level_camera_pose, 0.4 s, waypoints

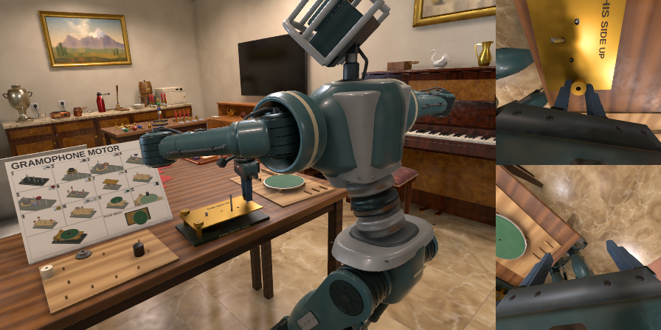R 391 297 1227, 0 100 -1, 100 0 7, 101. L -27 397 990, 0 100 0, -33 0 95, 27. Base. Camera 1272, -2 28 96, 100 6 0
R598574557500600499600500507101 L493599497500600500467500595027 B500500500

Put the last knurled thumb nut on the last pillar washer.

L493600497500600500472500596022
